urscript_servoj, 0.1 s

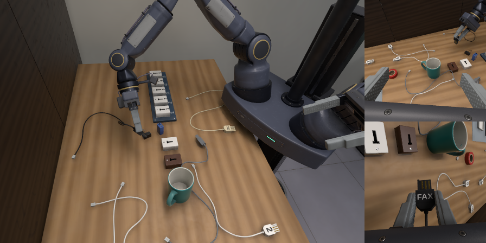R joints 18 43 -4 84 36 55 -18, 555 -226 134, 20 68 -71, 36 62 70, 28. L joints 1 -29 -7 135 41 38 88, 348 179 380, 69 -55 -47, -69 -71 -18, 110. Torso joints 566. Base. Camera 795 229 709, -48 -50 -73, -77 63 8
servoj([0.3115, 0.7570, -0.0671, 1.4706, 0.6272, 0.9617, -0.3229]) # right
rq_move(191) # right
servoj([0.0122, -0.5145, -0.1268, 2.3502, 0.7093, 0.6565, 1.5331]) # left
rq_move(0) # left
set_torso([0.566])
set_base([0.000, 0.000, 0.0000])

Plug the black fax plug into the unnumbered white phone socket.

servoj([0.3339, 0.7199, -0.0274, 1.5319, 0.6055, 0.9180, -0.4873]) # right
rq_move(255) # right
set_base([0.000, 0.000, 0.0004])
